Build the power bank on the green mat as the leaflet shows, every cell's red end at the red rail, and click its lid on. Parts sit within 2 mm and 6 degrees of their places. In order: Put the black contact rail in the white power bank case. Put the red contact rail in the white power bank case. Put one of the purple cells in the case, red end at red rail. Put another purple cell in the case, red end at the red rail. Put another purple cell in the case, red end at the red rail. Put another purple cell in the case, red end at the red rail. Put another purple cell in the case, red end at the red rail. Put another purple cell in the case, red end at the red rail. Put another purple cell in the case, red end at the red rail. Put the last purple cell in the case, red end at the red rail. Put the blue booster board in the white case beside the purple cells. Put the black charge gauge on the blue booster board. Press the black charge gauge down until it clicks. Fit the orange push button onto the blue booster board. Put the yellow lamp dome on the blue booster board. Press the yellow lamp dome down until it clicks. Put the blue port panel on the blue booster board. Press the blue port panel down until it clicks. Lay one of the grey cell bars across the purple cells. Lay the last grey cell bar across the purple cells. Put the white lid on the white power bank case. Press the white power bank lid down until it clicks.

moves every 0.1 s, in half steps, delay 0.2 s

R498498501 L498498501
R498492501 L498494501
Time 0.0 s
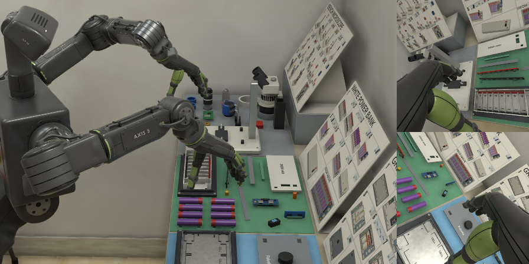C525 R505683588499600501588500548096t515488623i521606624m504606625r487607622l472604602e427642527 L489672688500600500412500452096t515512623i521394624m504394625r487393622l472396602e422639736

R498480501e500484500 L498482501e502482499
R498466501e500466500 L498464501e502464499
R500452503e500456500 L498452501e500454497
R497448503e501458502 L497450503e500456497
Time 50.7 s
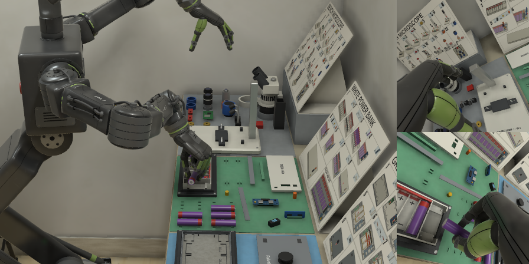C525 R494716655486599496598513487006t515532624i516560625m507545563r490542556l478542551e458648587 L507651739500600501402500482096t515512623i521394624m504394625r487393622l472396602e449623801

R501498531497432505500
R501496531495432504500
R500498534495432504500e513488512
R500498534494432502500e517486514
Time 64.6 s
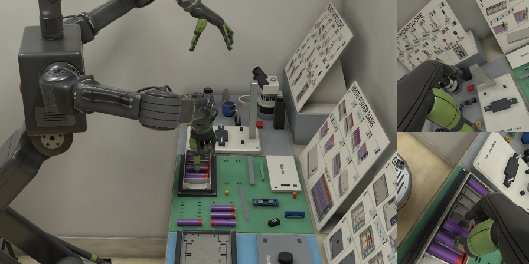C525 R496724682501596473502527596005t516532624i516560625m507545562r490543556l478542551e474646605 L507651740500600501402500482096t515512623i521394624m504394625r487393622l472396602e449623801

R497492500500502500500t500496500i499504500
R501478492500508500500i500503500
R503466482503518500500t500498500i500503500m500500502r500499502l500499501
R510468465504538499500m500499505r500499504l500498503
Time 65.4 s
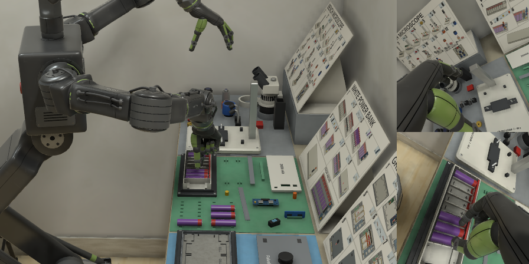C525 R498718675494597476528525593012t515528625i515566626m507544567r490541560l478540554e468643597 L507651740500600500402500482096t515512623i521394624m504394625r487393622l472396602e449623801

R512498450505566496500r500500502
R509498452505568496500m500500502r500499503
R509496455502568496500m500500502r500500502l501500501
R510496457502568496500m500500502e481502487
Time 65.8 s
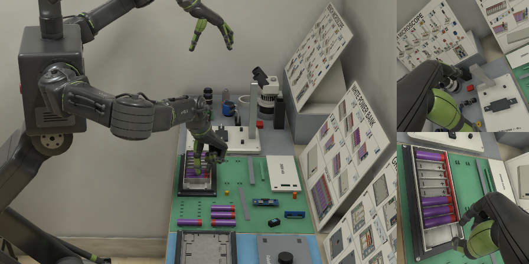C525 R501718664486598485570520568012t515528625i515566626m506544571r490541564l478540558e459644588 L507651739500600500402500482096t515512623i521394624m504394625r487393622l472396602e449623801

R510498457502568493500m500500502e484500487
R507498457500568494500m500500502l500499501
R507496457500568494500
R507500457499570493500
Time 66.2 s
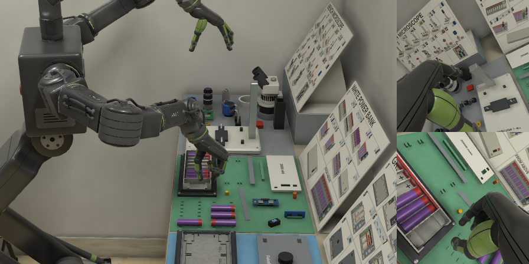C525 R503718654484599495595516525012t515528625i515566626m506543573r490540566l479540559e453646583 L507651739500600501402500482096t515512623i521394624m504394625r487393622l472396602e449624801

R509498458499570493500
R507498459498568494500
R507498459496568495500e519494513
R509496458496568495500e520490514
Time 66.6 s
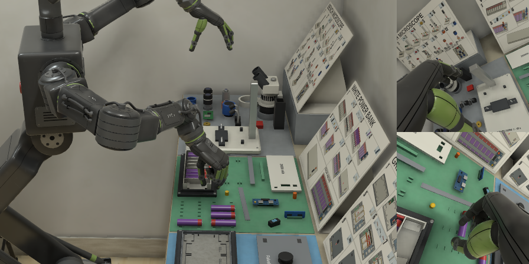C525 R506717644489599503596512474012t515528625i515566626m506543574r490540566l479539559e453647583 L507651739500600501402500482096t515512623i521394624m504394625r487393622l472396602e449623801

R509496458496568495500
R507498457495568497500
R508500454495568497500
R509504452495566497500
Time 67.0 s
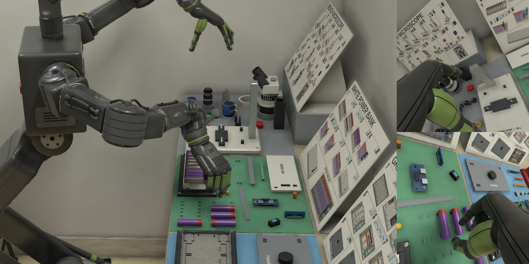C525 R508717635494600506570508429012t515528625i515566626m506543574r490540566l479539559e456647585 L507651739500600501402500482096t515512623i521394624m504394625r487393622l472396602e449623801

R512506453493564498500
R510514454493558498500e521502519
R507520459493552498500
R505526475496536498500
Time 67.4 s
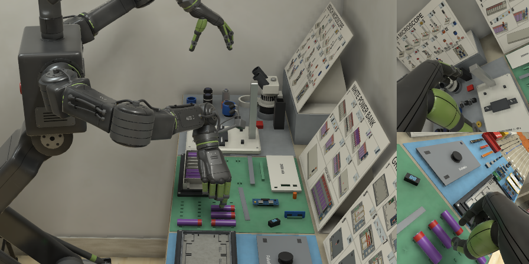C525 R511719624499600503527503404012t515528625i515566626m506543574r490540566l479539559e460648589 L507651739500600501402500482096t515512623i521394624m504394625r487393622l472396602e449623801

R501526489497520500500
R499516498500510500500
R498504501
hold
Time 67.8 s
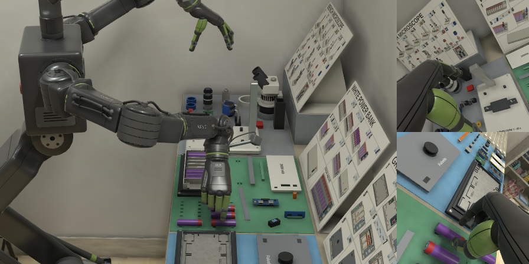C525 R513724618500600501501501400012t515528625i515566626m506543574r490540566l479539559e464650592 L507651739500600501402500482096t515512623i521394624m504394625r487393622l472396602e449623801

hold
R500510503
R502522506500498500500
R502524506
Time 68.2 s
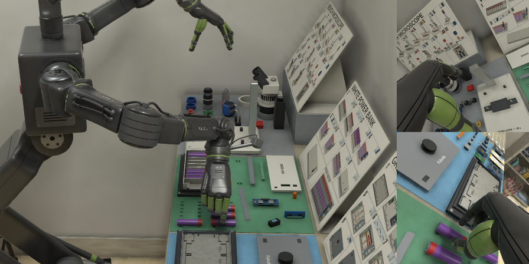C525 R513726618500600501498501400012t515528625i515566626m506543574r490540566l479539559e464650592 L507651739500600501402500482096t515512623i521394624m504394625r487393622l472396602e449623801

R500518503
R498508501
hold
hold
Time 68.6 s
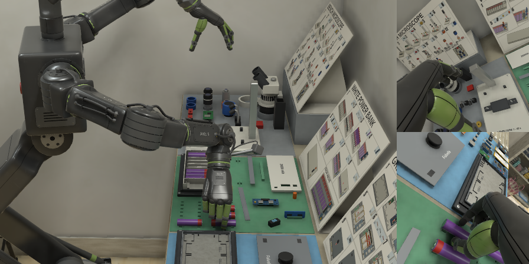C525 R513731618500600501498501400012t515528625i515566626m506543574r490540566l479539559e465653593 L507651739500600501402500482096t515512623i521394624m504394625r487393622l472396602e449623801

hold
Rt500505500i500495500
hold
Rt499505500i500494500
Rt500500499i501494500
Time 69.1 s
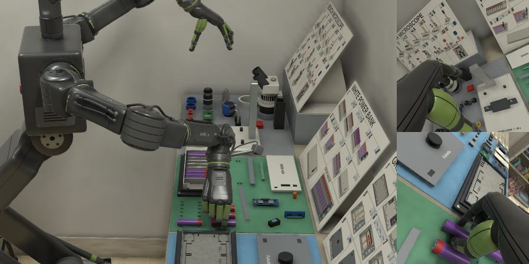C525 R514731618500600501498501400009t515529625i515564626m506543574r490540566l479539559e465653593 L507651739500600501402500482096t515512623i521394624m504394625r487393622l472396602e449623801

Rt500502499i500498499
Rt501507498i501494498m500500499
Rt501512497i501491496m500500497r500500497l501500498
Rt501514496i502489496
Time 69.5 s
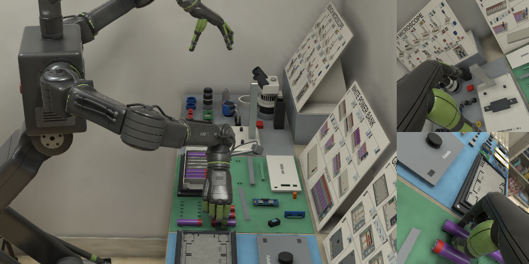C525 R514731618500600501498501400007t515530624i516560626m506544574r490540566l479539559e465653593 L507651739500600501402500482096t515512623i521394624m504394625r487393622l472396602e449623801

Rm500500497r500500497l501500497
Rm500500497r500500497l501500497
Rt501512497m500500497
Rm500500497r500500497l500500498
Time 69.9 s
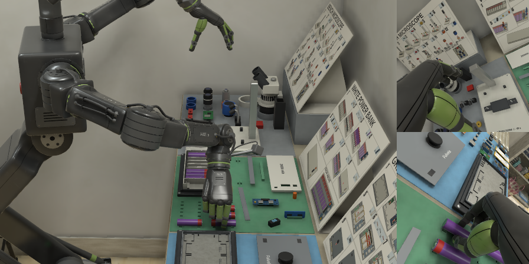C525 R514731618500600501498501400005t515532624i516560625m506544571r490540563l479539557e465653593 L507651739500600501402500482096t515512623i521394624m504394625r487393622l472396602e449623801

Rm500500497r500500497l500500498
R498496501
R498482501m500500497r500501498l500501498
R497464503500496500500
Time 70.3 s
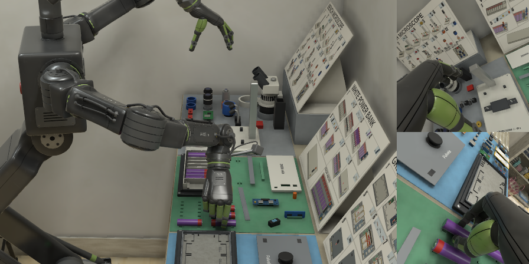C525 R514731618500600501498501400005t515532624i516560625m507544567r491540559l479539554e465653593 L507651739500600501402500482096t515512623i521394624m504394625r487393622l472396602e449623801

R495450512501482502500i501488497m500500497r499501498
R493444525503466500500e485476486
R490452540504452502500i502488496m500501498r499501499l500501499e485474489
R488466550504442505500
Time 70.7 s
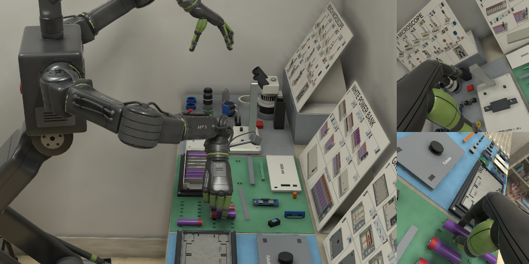C525 R513723620499600502508502400005t515532624i515560626m507544564r490541557l479540552e464650592 L507651739500600501402500482096t515512623i521394624m504394625r487393622l472396602e449623801

R485480553502436506500
R487482556504434505500r500502499l500501499
R488494553504436505500
R489496552504436505500e491494492
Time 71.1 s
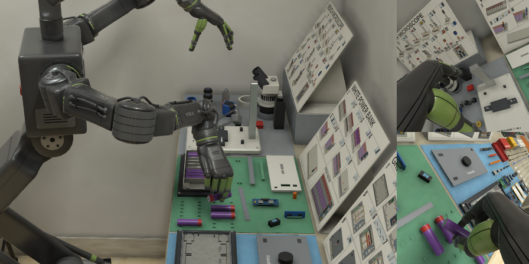C525 R510717631495600503550505414005t515532624i516560626m507545563r490542556l478541551e461647589 L507650739500600501402500482096t515512623i521394624m504394625r487393622l472396602e448624801

R489496552502434506500e493492495
R488496550501434507500e495494497
R487500549501434507500e495500497
R487498549500434506500e493498492
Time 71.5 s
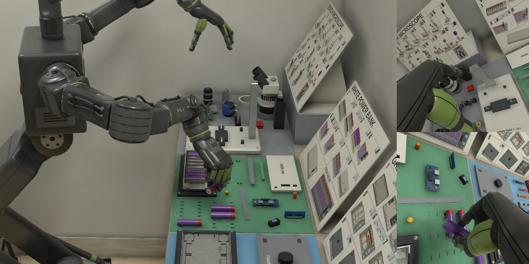C525 R508716642489599501585510448005t515532624i516560625m507545563r490543556l478542551e459645588 L507651739500600501402500482096t515512623i521394624m504394625r487393622l472396602e449623801

R488496547500434506500e496498495
R489496549500434506500e501496502
R489498549498434504500e507494508
R488498547497434505500
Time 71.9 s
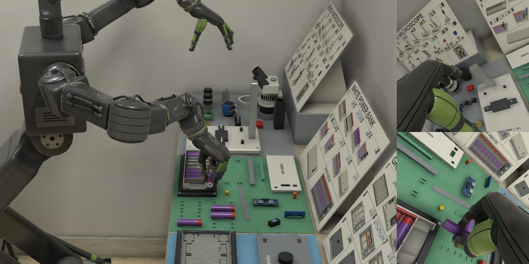C525 R505716652486599494599514496005t515532624i516560625m507545563r490543556l478542551e458645587 L507651739500600501402500482096t515512623i521394624m504394625r487393622l472396602e449623801

R487498549497434505500
R486496551495434504500
R484498551495434504500
R486498551495434504500e526490527
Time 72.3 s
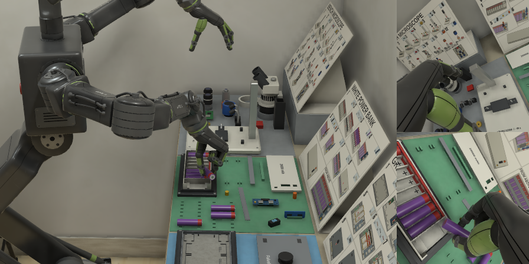C525 R503716662487598484588518543005t515532624i516560625m507545563r490543556l478542551e460644589 L507651739500600501402500482096t515512623i521394624m504394625r487393622l472396602e449623801

R485498553496434501500e529486533
R483496554494436500500
R482498555494438500500
R483502557494440500500
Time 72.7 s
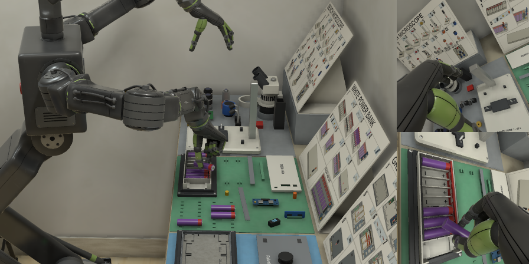C525 R500717673496597476557522579005t515532624i516560625m507545563r490543556l478542551e466641595 L507651739500600501402500482096t515512623i521394624m504394625r487393622l472396602e449623801

R483506554494444500500
R485510550496452498500
R489518536497466500500
R493522519497478500500
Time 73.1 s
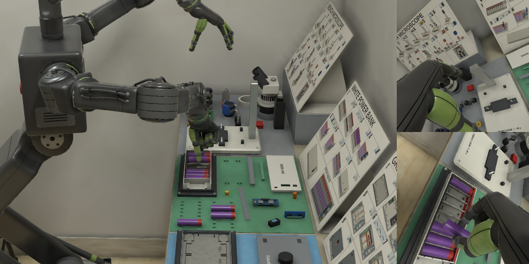C525 R497718684507596472518526595005t515532624i516560625m507545563r490543556l478542551e473641604 L507651740500600501402500482096t515512623i521394624m504394625r487393622l472396602e449623801

R495512507500488500500e506502510
hold
hold
R497498500
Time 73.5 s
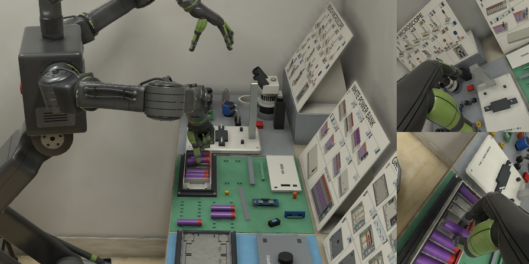C525 R497721688511595472504527596005t515532624i516560625m507545563r490543556l478542551e477642609 L507651740500600501402500482096t515512623i521394624m504394625r487393622l472396602e449623801

hold
R496504498500502500500
R495510497501504502500
R492510497
R493506498500500503500
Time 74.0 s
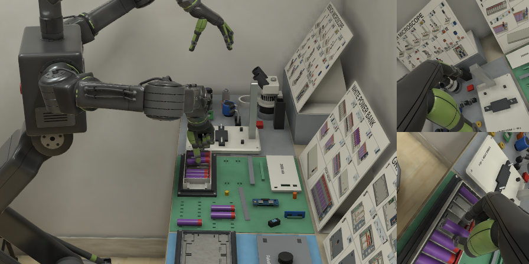C525 R496722688511596473504527596005t515532624i516560625m507545563r490543556l478542551e476642609 L507651740500600500402500482096t515512623i521394624m504394625r487393622l472396602e449623801

R497502500499500508500
R501502502500500516500
R501502502500500516500
R500502500500500513500
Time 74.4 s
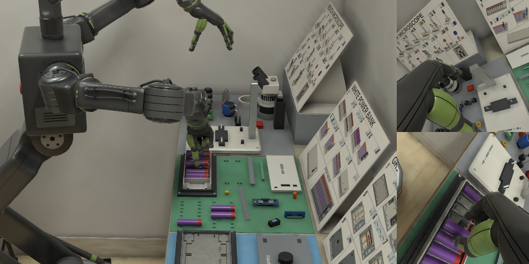C525 R495724688507596473505527596005t515532624i516560625m507545563r490543556l478542551e477643609 L507651740500600500402500482096t515512623i521394624m504394625r487393622l472396602e449623801

R500500500
R498498501500500503500
Rt503511497
hold
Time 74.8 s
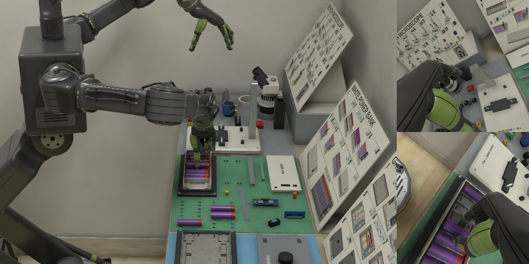C525 R496724688499596473502527596005t515532624i516560625m507545563r490543556l478542551e477645610 L507651740500600500402500482096t515512623i521394624m504394625r487393622l472396602e449623801

Rt502509498i501491497
Rt500503499i500497499
Rt499499500i500501500
Rt500497500i500503500
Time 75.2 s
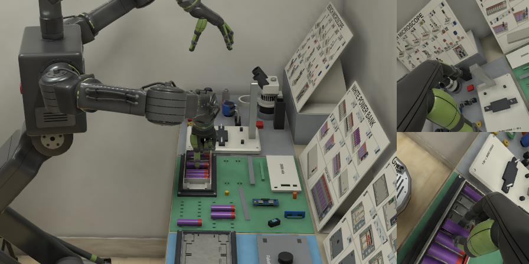C525 R496724688498596473502527596006t516532624i516560625m507545563r490543556l478542551e477645610 L507651740500600501402500482096t515512623i521394624m504394625r487393622l472396602e449623801

R498496501t500497500i500503500
R498490501
R500482500i500502500m500499505r500498504l500498504
R499478498m500499504r500499503l500499503
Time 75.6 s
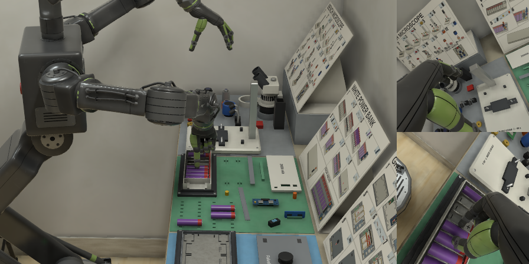C525 R496724688498596473502527596010t515529624i516563626m507545562r490543556l478542551e477645610 L507651740500600500402500482096t515512623i521394624m504394625r487393622l472396602e449623801

R497478500m500499508r500498507l501498505
R497486500m500500505r500499504
Rm500500503r500500504l500500502
Rm500500502r500500502l500500502
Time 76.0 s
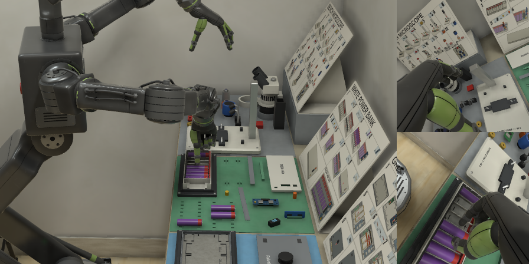C525 R496720688498596473502527596011t515528624i516565626m507544567r490542560l478540554e477644609 L507651740500600500402500482096t515512623i521394624m504394625r487393622l472396602e449623801

R498498501i499500500m500500502r500500502
R499496498t500501500i499499500r500500502
R503490485502500499500m499500502r500500502l501500502
R510484465504500499500r500499501e480496467
R516486442507500499500m500500502r500499501e467502449
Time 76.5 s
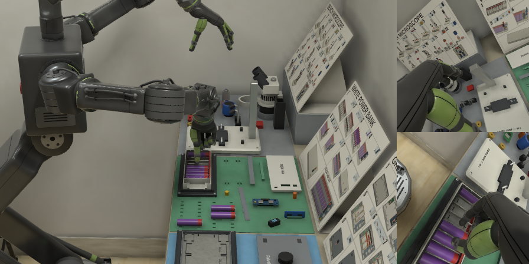C525 R496720688498596473502527596011t515528624i515565626m507543572r490541565l478539558e477643609 L507651740500600500402500482096t515512623i521394624m504394625r487393622l472396602e449623801

R523492422510500499500e455514436
R528496404513500500500e443524428
R533496395516500500500e438524432
R532500390518498500500e440526443
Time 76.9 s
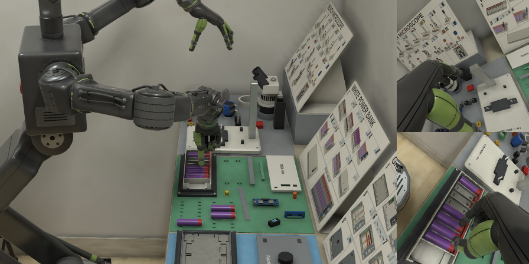C525 R500718676499598478502522597010t515529624i515565626m506543574r490540566l479539559e470644599 L507651740500600500402500482096t515512623i521394624m504394625r487393622l472396602e449623801

R532500393517498498500e444518453
R528502404514500498500
R527504415513500500500
R522514431510498499500
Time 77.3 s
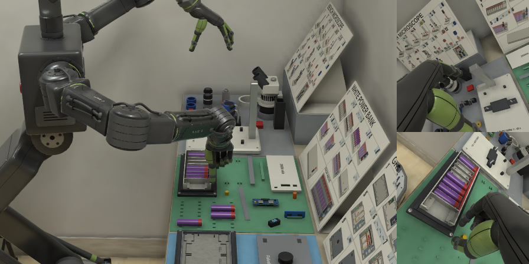C525 R507718653499600491502509600010t515529624i515564626m507543574r490540566l479539559e456649585 L507651739500600501402500482096t515512623i521394624m504394625r487393622l472396602e449623801

R516524449
R508528472503500500500
R502526490
R499516498
